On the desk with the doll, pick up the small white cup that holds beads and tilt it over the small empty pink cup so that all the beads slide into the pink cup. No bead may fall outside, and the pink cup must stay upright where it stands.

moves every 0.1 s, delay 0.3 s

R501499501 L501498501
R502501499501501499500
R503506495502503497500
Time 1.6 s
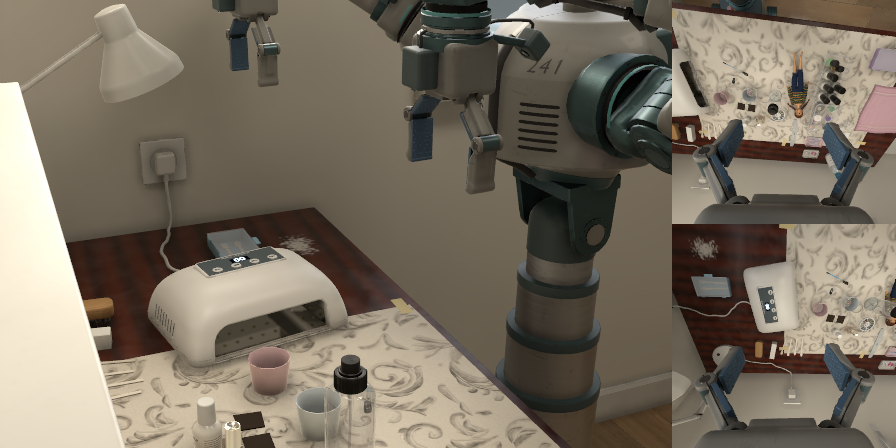C522 R471563534500600500544500410096e478522613 L527570450500600500543500410096e597529414

R505514487503506493500
R508524478504509488500 L500499501
R510531471505511485500
R511535467505512483500e488518460
R512537465505513482500
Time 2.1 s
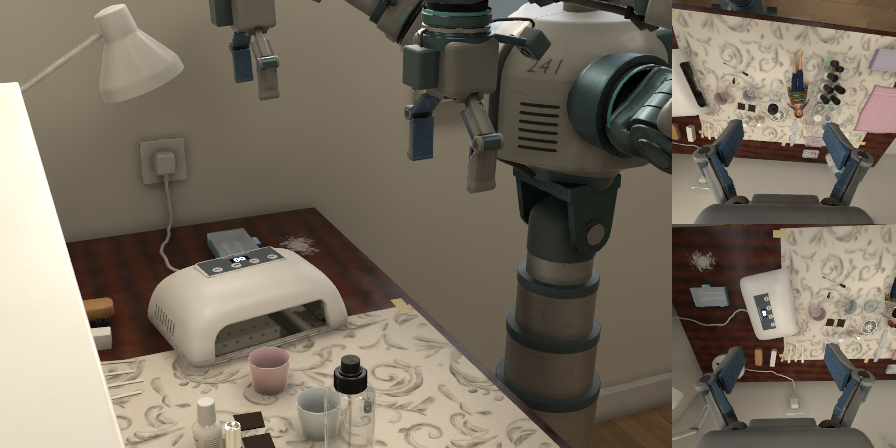C522 R473570528511599504536500407096e475525605 L527570450500600500543500410096e597529414

R512538465504513482500
R512539466502513482500
R511539466501513482500
R511537467500512483500e494539470
R511537467499511483500e497540470
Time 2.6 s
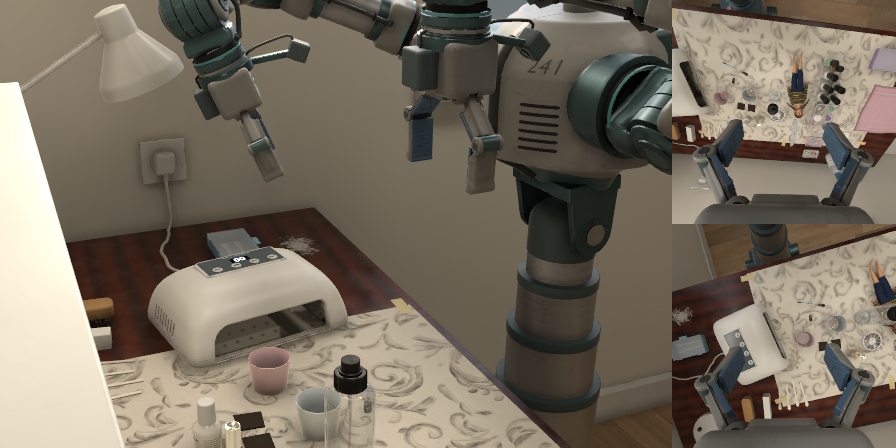C522 R479591508545589507513501401096e469539584 L527570450500600501543500410096e597529414

R510537468498511484500e500539474
R509538469498510485474
R509537471498510486500
R510536473497509487500
R509535475497508489500
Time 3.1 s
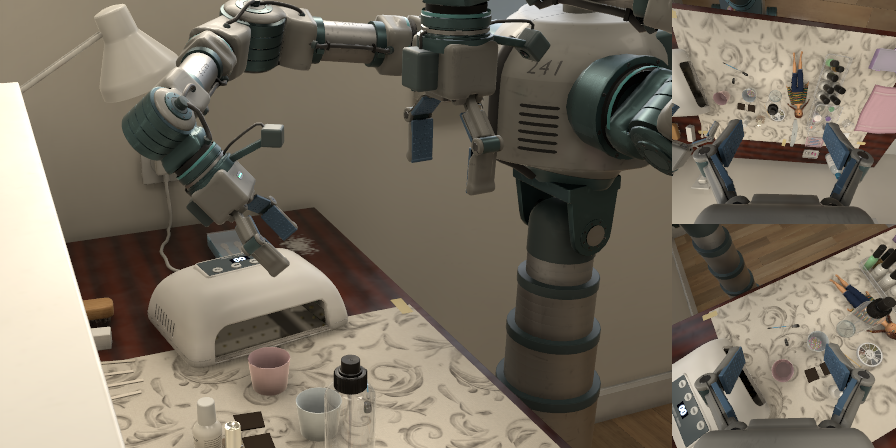C522 R485612490571570495493501400096e468560569 L527570450500600501543500410096e597529415

R509536477497508490500
R508533481497506492500
R507528487498504494500
R506521493498503497500
R504513498499502499500
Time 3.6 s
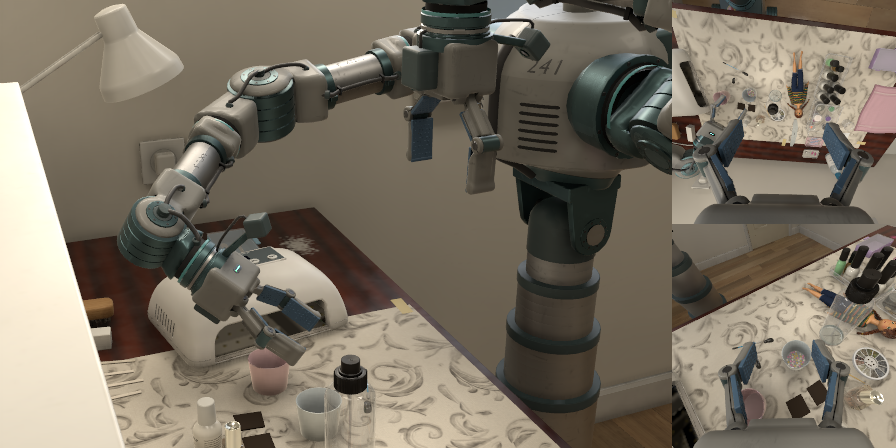C522 R489633476583553483479501402070e474582557 L527570450500600501543500410096e597529415

R502506500
R501501501
hold
hold
hold
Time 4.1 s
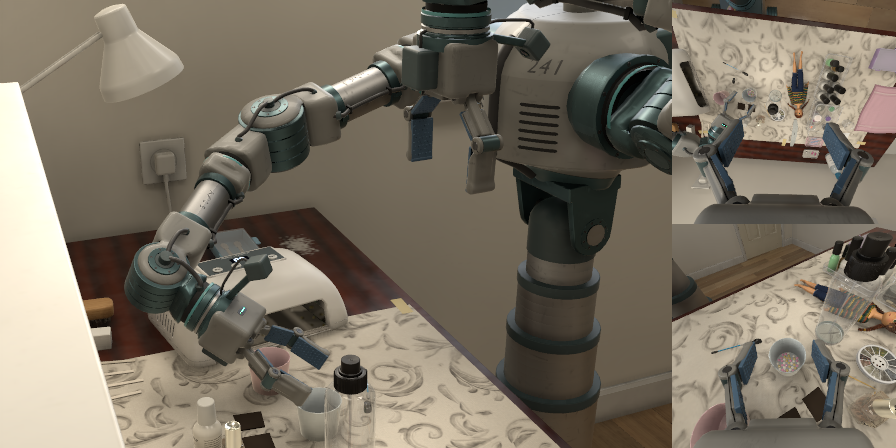C522 R491640473584550480476500403070e477588554 L527570450500600501543500410096e597529415

hold
R501497502
R502496503
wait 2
R503503501
R506509500
R508515499
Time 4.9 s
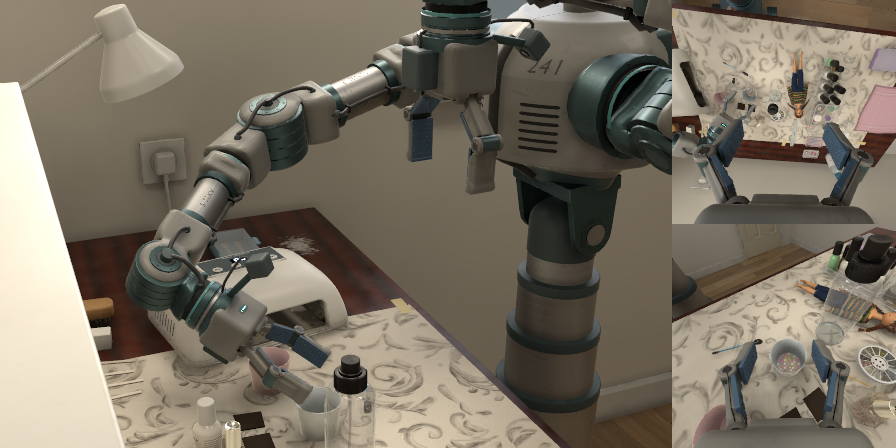C522 R491640474584550480476500403070e476587555 L527570450500600501543500410096e597529415

R508519498
R506518499
R504515500
R502509501
R502504502
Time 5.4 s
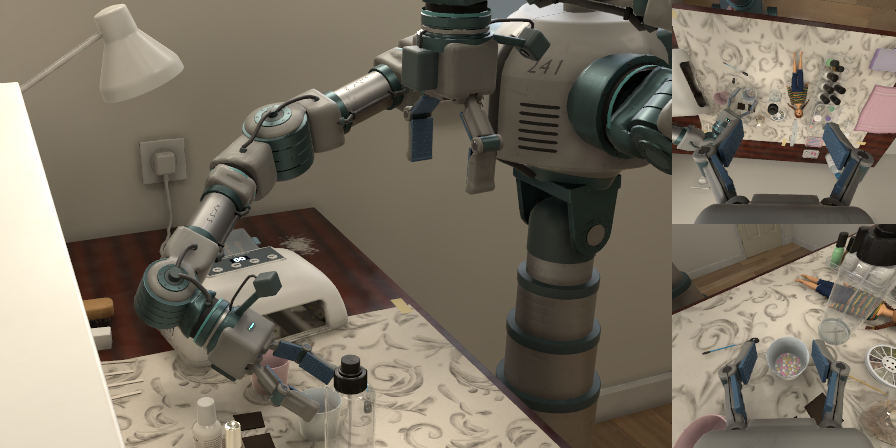C522 R494647472584550480476500403070e480593552 L527570450500600501543500410096e597529415

hold
hold
R501498502500500500480
hold
hold
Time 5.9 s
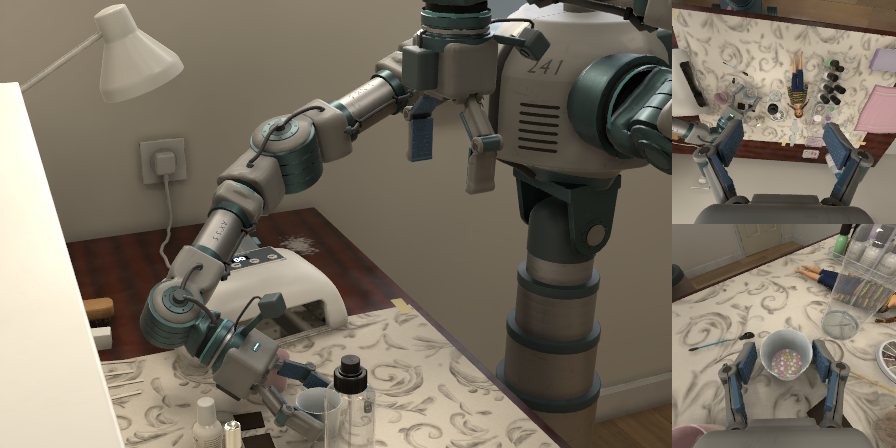C522 R495652472584550480476500403070e482595551 L527570450500600501543500410096e597529415

hold
hold
hold
hold
R501495501
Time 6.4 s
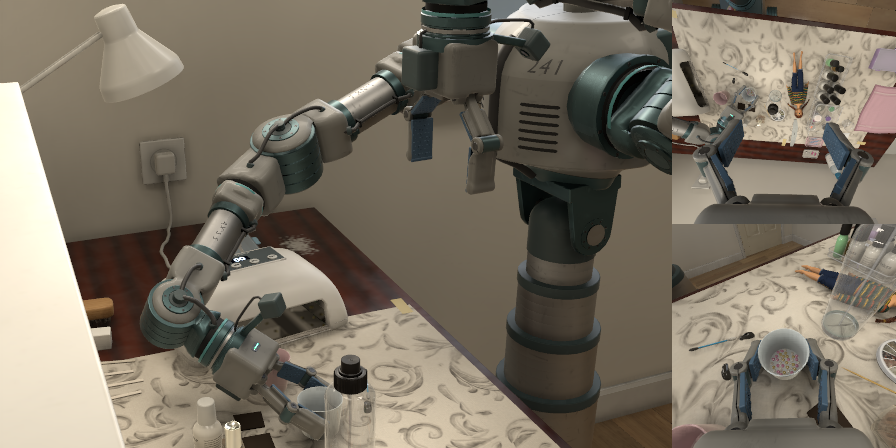C522 R495652472584550480476501403053e482595551 L527570450500600501543500410096e597529415

R501491501
R501484502e495489502
R500477504500499501500
R497469506500498503500
R494464509500495505500
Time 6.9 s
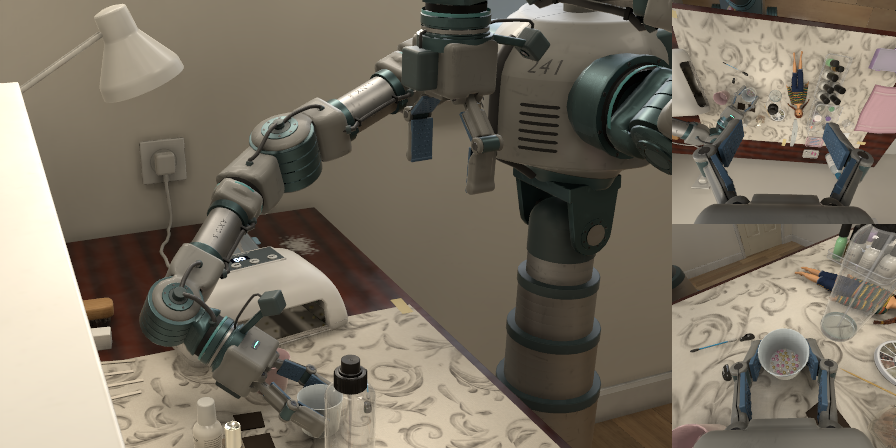C522 R495649472584550480476501403053e480592552 L527570450500600501543500410096e597529415

R487466515502491510500
R481472521503488516500
R476481525502487521500
R474490526501487524500
R474497525501488526500e496465509
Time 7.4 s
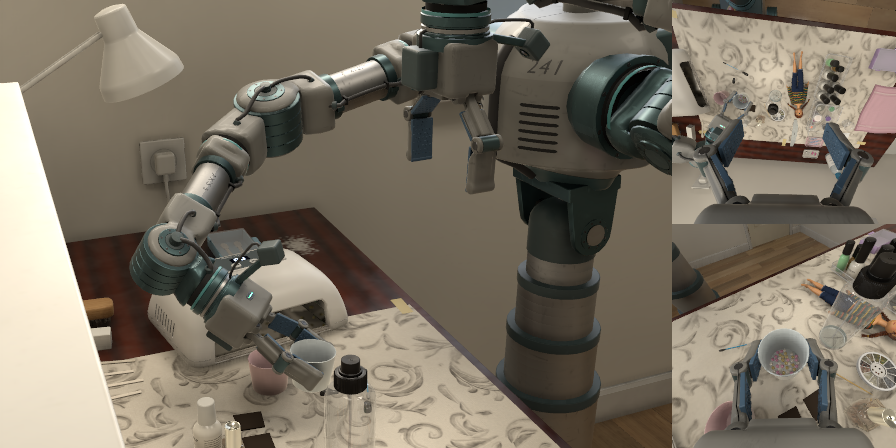C522 R490633477579561489486500401053e474576556 L527570450500600501543500410096e597529415

R476501522500489527500
R478504519499491527500
R481506517497492527500
R484507514496493527500
R488509512496495526500
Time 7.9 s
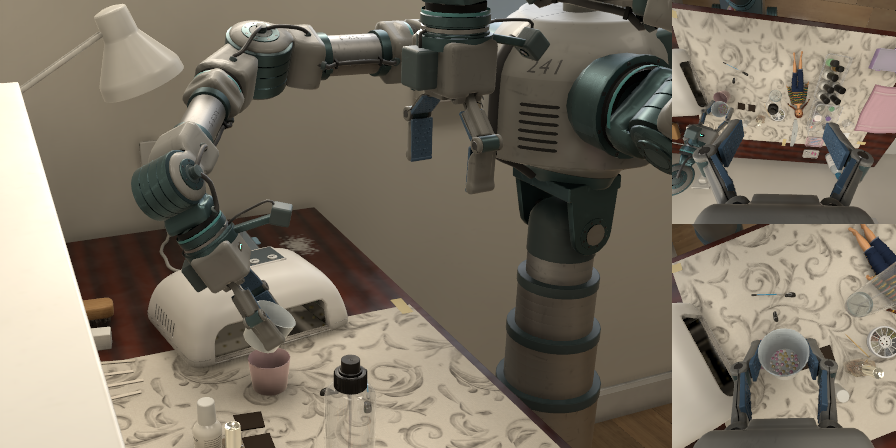C522 R476631489543590504508500400053e470558563 L527570450500600501543500410096e597529415

R492510509497497523500e506477499
R496509506497498519500e508480493
R499506503498498513500
R501503501498499507500
R501501501499500503500
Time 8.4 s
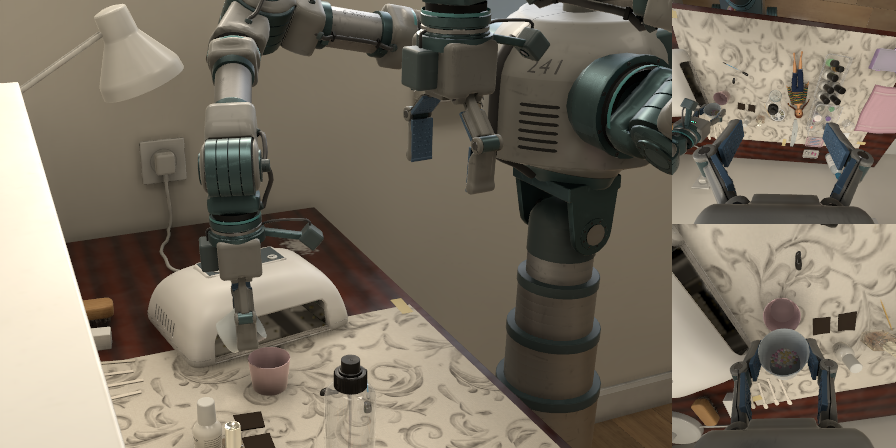C522 R469637495496600499518500402053e472544566 L527570450500600501543500410096e597529415

hold
hold
hold
hold
R500500501
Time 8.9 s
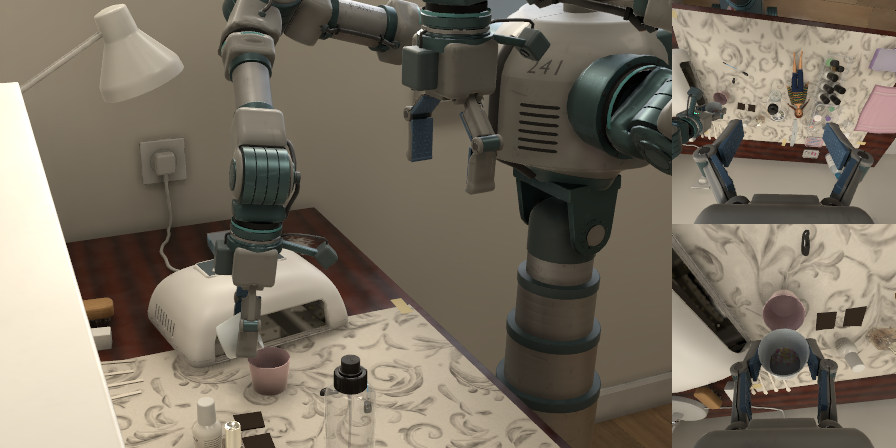C522 R469639495486599497520500402053e473542565 L527570450500600501543500410096e597529415

hold
hold
hold
R501498501499500503500
R501498501499500507500e501500498
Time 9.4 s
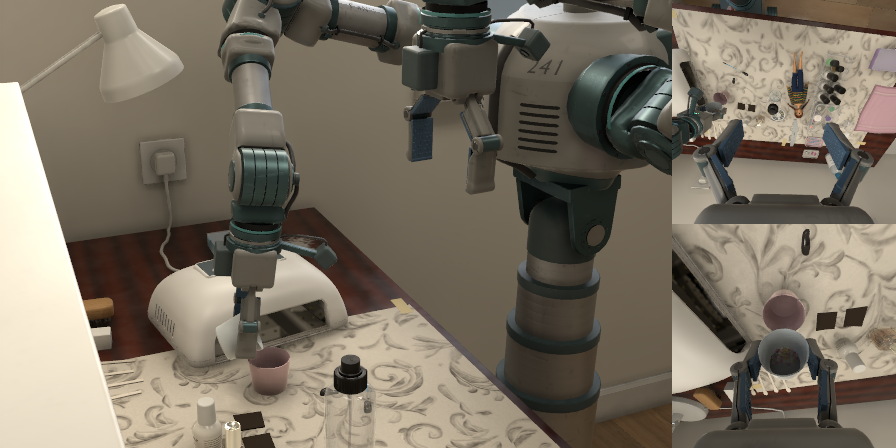C522 R469639495486599497519500402053e473542565 L527570450500600501543500410096e597529415

R501499501498500512500e501502496
R501499501497500515500e502501494
R502498501497500517500e503501492
R503498501497500518500
R504499501496500517500
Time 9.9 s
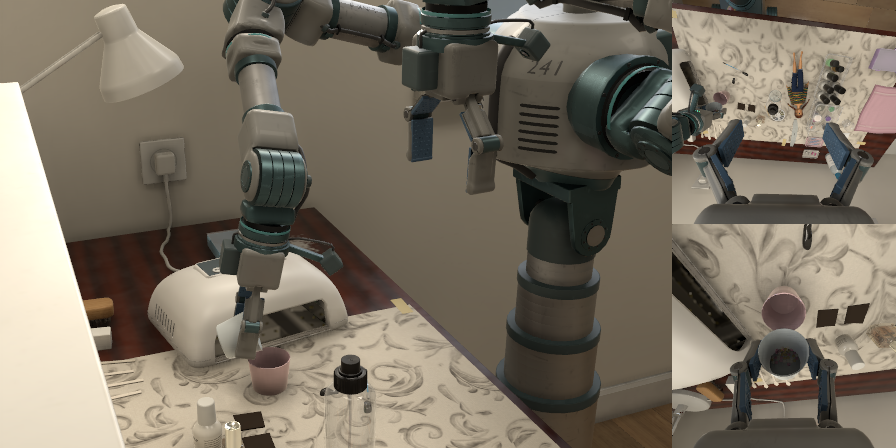C522 R469639495473596495520500402053e474541563 L527570450500600501543500410096e597529415

R503498502497500516500
R503498502497500515500e505506486
R503497502497500514500e501513490
R504497502497500513500
R503498502497500513500
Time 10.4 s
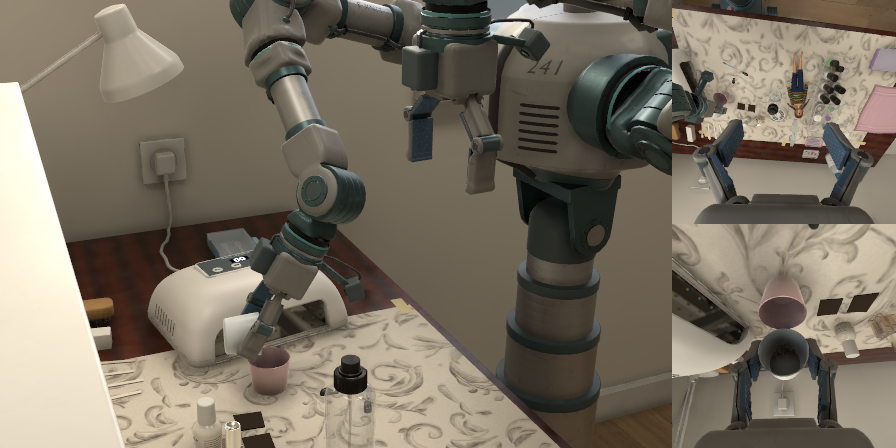C522 R470639495442581489519500402053e478541556 L527570450500600501543501410096e597529415

R503498501498500513500
R503498501498500512500
R503498502498500511500e503516489
R503498502498500511500e499521493
R503499502498500511500
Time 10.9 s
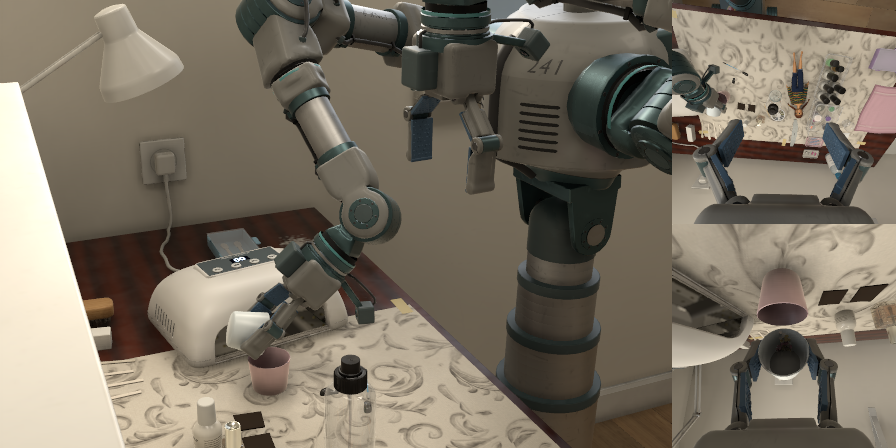C522 R472638495426566485520500402053e481545548 L527570450500600501543500410096e597529415

R503499502498500510500
R502498502498500508500
R501498501499500505500
hold
hold
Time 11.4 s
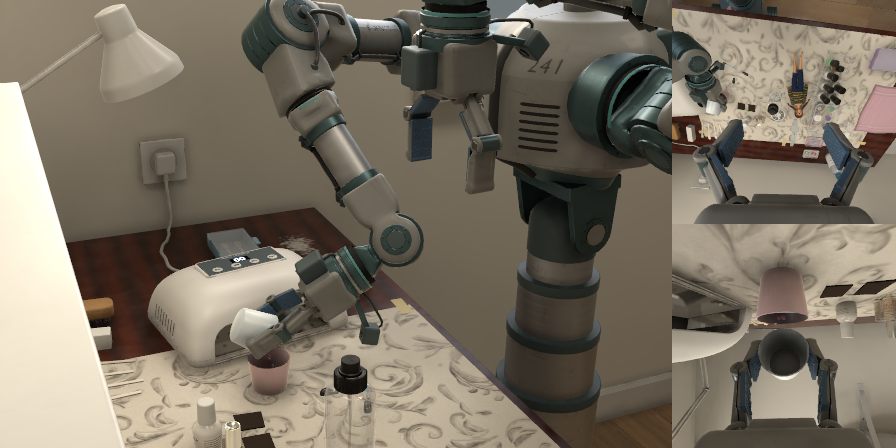C522 R473638495415550483520500402053e483552543 L527570450500600501543500410096e597529415

hold
hold
hold
R500497501501500496500
R500495501502500491500
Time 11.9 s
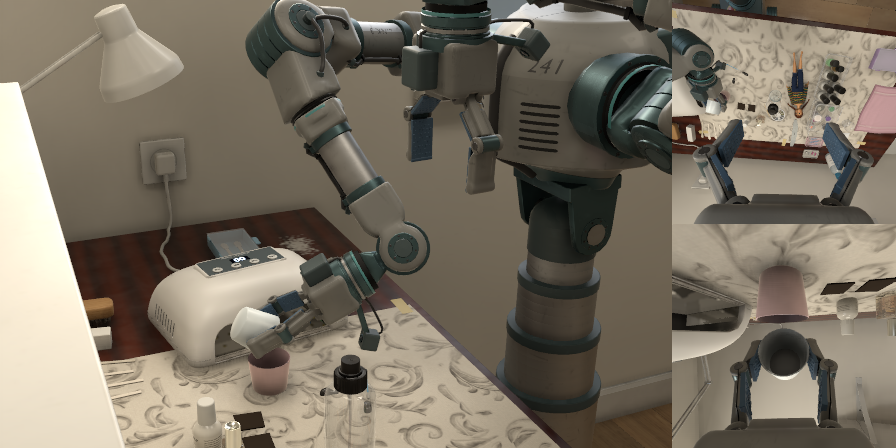C522 R473638495413547483520500402053e484552542 L527570450500600501543500410096e597529415

R500492501503501483500
R500490500504502476500
R502489499505503469500
R504489497505503465500
R507489494505504464500
